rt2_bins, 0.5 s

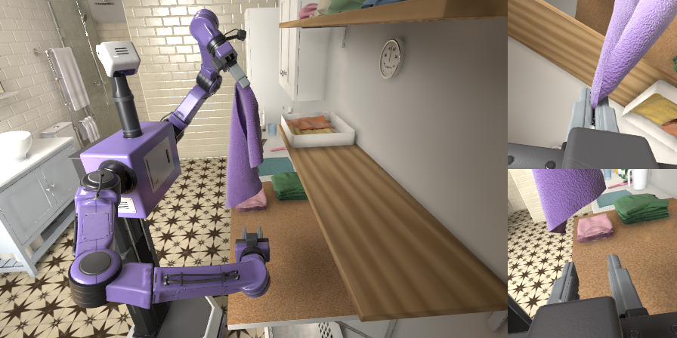R 494 -190 1076, -14 97 -21, 99 15 0, 36. L 458 26 1497, 58 -19 -79, -24 89 -40, 7. Base. Camera 597 -817 1647, -12 87 -47, 99 12 -3

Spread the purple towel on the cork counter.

0 128 128 128 128 128 128 159 127 127 128 164 113 74 243 128 128 128
